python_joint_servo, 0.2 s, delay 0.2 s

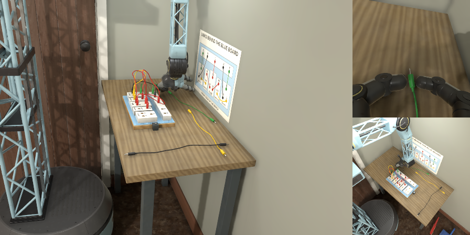R joints -1 90 -7 89 -84 -52 81, 629 149 27, 7 71 -70, 99 3 14, 13, tips 0 -19 158, 30 125 157, 0 17 160, -30 125 157. Torso joints 903. Camera 265 -1342 616, 24 86 -44, 97 -23 8
arm.servo_j([-0.019, 1.575, -0.118, 1.555, -1.468, -0.912, 1.411])
arm.gripper.move(0.013)
arm.move_thumb(0.000, -0.019, 0.158)
arm.move_index(0.030, 0.125, 0.157)
arm.move_middle(0.000, 0.017, 0.160)
arm.move_ring(-0.030, 0.125, 0.157)
torso.move(0.903)

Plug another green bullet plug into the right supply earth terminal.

arm.servo_j([-0.019, 1.593, -0.119, 1.528, -1.473, -0.912, 1.422])
